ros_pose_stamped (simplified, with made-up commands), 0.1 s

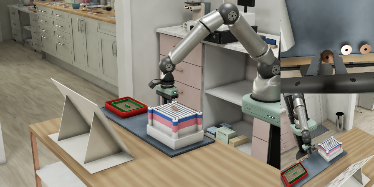R 553 -168 54, 0 0 -100, 3 -100 0, 24. Base. Camera 1654 1273 771, -52 -79 -33, -83 56 -2
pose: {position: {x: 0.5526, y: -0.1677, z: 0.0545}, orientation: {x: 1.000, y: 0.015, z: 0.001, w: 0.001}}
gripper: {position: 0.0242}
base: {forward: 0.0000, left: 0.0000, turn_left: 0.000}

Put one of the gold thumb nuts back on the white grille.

pose: {position: {x: 0.5541, y: -0.1661, z: 0.0905}, orientation: {x: 0.985, y: 0.175, z: 0.001, w: 0.001}}
gripper: {position: 0.0000}
base: {forward: 0.0000, left: 0.0001, turn_left: 0.000}
